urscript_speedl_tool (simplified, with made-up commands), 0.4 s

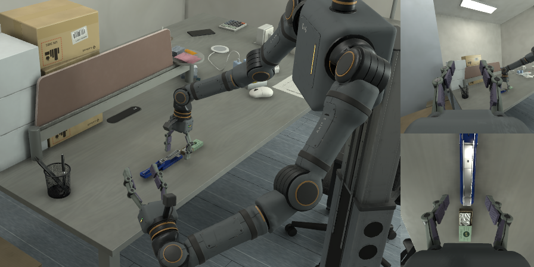R -33 1171 1908, -8 99 -11, -81 0 58, 80. L -104 788 1179, -38 -41 83, 89 9 45, 56. Camera 1196, 2 49 87, 100 -4 0

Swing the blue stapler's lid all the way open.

right: speedl(in_tool([0.017, 0.002, -0.123, 0.00, 0.00, 0.00]), a=5)
right: rq_move(63)
left: speedl(in_tool([0.000, 0.000, 0.000, 0.00, 0.00, 0.00]), a=5)
left: rq_move(119)
